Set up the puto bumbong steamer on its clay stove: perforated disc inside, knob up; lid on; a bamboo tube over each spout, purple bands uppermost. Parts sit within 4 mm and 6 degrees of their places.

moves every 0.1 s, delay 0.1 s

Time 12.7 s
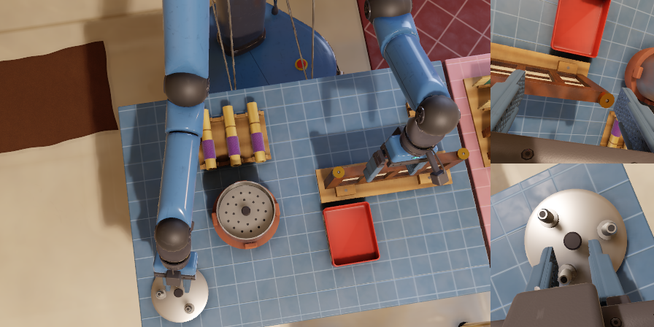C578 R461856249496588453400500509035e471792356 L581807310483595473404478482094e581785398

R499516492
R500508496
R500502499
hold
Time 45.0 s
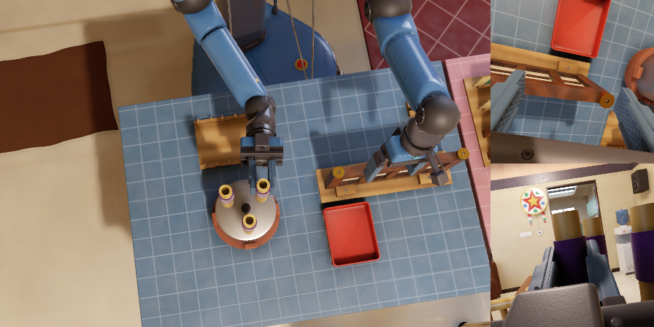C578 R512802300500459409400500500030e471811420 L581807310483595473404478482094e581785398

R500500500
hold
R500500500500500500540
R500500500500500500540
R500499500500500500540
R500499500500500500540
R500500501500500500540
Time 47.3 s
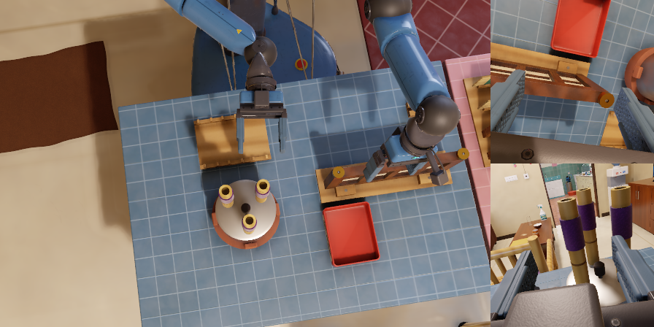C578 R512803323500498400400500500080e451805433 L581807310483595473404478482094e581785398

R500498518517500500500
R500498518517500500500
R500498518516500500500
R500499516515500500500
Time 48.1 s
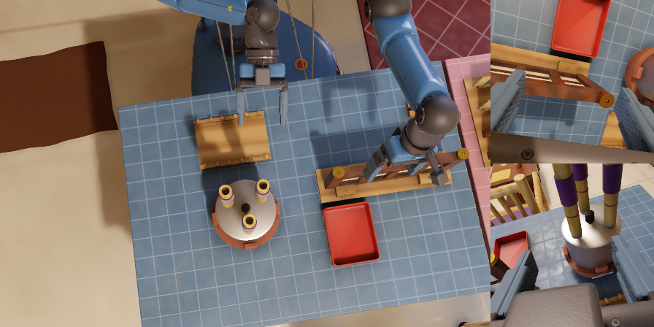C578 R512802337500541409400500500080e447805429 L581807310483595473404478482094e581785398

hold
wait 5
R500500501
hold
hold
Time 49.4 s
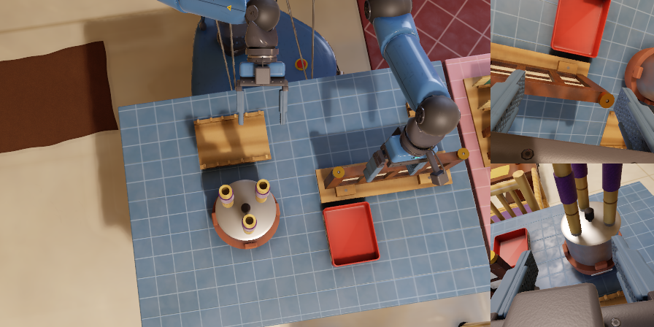C578 R512802337500542409400500500080e447805429 L581807310483595473404478482094e581785398

hold
hold
hold
hold
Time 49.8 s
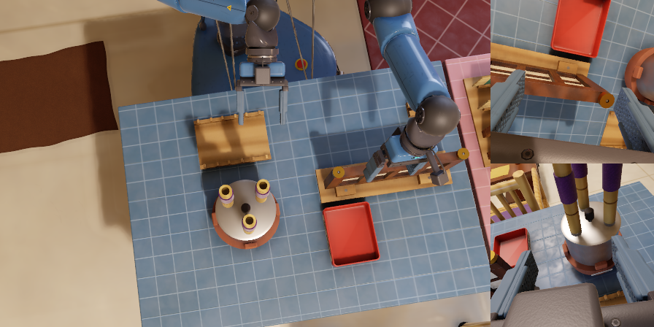C578 R512802337500542409400500500080e447805429 L581807310483595473404478482094e581785398

done
